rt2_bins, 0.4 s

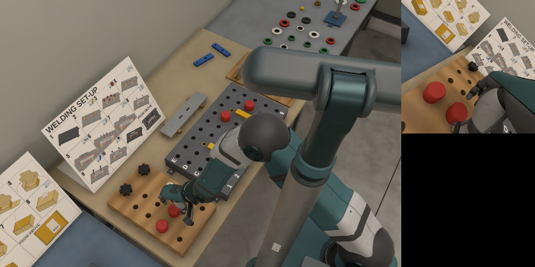R 91 511 906, 0 0 -100, 9 100 0, 33, tips 15 13 124, 15 80 125, 7 43 74. Base. Camera -366 183 2050, 53 27 -80, 45 -89 0

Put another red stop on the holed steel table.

0 128 127 115 128 128 128 166 128 128 128 128 128 128 128 128 128 128 128 128
